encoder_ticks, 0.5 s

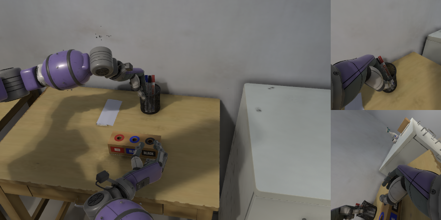R joints 106 27 -119 110 143 77 30, 549 48 841, 54 84 0, 84 -54 -5, 25, tips 15 27 124, 24 67 126, 6 66 125, -10 40 67. L joints 87 47 -46 91 37 -72 77, 669 273 839, 23 -30 -93, -80 -60 0, 0, tips 15 -36 125, 17 -50 125, 6 -44 67, -10 -41 59. Torso joints 314. Base. Camera 279 -439 1428, 43 64 -63, 83 -56 0
3250,2350,689,3305,3679,2923,2386,25,15,27,124,24,67,126,6,66,125,-10,40,67,3032,2583,1520,3088,2468,1231,2927,0,15,-36,125,17,-50,125,6,-44,67,-10,-41,59,314,0,0,2048

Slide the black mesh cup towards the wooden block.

3250,2350,689,3305,3679,2923,2386,25,15,27,125,24,67,126,6,66,125,-10,40,66,3032,2584,1520,3088,2469,1231,2926,16,15,-25,124,15,-68,125,6,-44,71,-10,-40,65,314,0,0,2048
